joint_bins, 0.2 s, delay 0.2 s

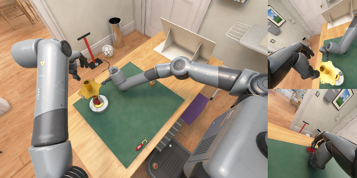R joints 78 14 -105 46 44 -57 108, 779 -53 15, 22 -7 -97, 86 -45 23, 5, tips 17 30 107, 25 58 109, 6 44 69, -13 40 61. L joints 82 59 -52 82 101 -74 -13, 673 153 340, 1 0 -100, -58 81 -1, 57, tips 17 -10 123, 27 -83 125, 6 -83 124, -13 -40 67. Torso joints 671. Camera 240 243 762, 39 -37 -84, -72 -70 -3

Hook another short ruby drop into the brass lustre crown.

132 134 132 137 128 123 126 0 128 128 128 128 128 128 128 128 128 128 128 128 128 128 128 128 128 128 128 151 128 128 128 128 128 128 128 128 128 128 128 128 128
